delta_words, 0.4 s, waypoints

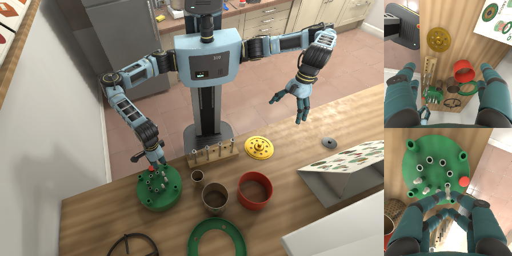R -221 761 425, -5 100 -1, -62 -2 79, 4, tips 18 -10 130, 19 10 131, -19 6 130, -19 -5 130. L 327 600 549, -17 98 -11, 53 0 -85, 112, tips 19 66 131, 19 -66 131, -19 -66 131, -19 66 131. Base. Camera 1650, -7 78 62, 100 9 0

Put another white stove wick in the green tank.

R down 22 tipaway 0 close 4t500510495i500484492m500487493r500514493 L right 0 tipaway 0 B500500500
